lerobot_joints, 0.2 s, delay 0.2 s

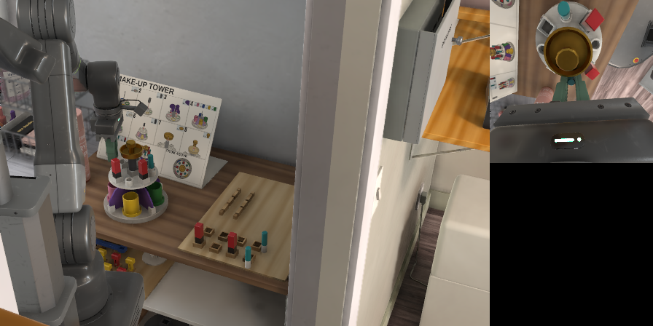R joints -11 28 98 0 54 99, 482 14 156, -1 0 -100, -100 -3 1, 13. Torso joints 381. Base. Camera -1002 -455 1126, 84 7 -55, 9 -100 1
{"j1.pos": -10.7, "j2.pos": 28.2, "j3.pos": 98.4, "j4.pos": 0.0, "j5.pos": 53.8, "j6.pos": 98.8, "grip.pos": 12, "t1.pos": 381.0, "forward.pos": 0.0, "left.pos": 0.0, "turn_left.pos": 0.0}

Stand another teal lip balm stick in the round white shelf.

{"j1.pos": -10.7, "j2.pos": 28.4, "j3.pos": 98.3, "j4.pos": 0.1, "j5.pos": 53.7, "j6.pos": 98.8, "grip.pos": 25, "t1.pos": 381.0, "forward.pos": 0.0, "left.pos": 0.1, "turn_left.pos": 0.0}
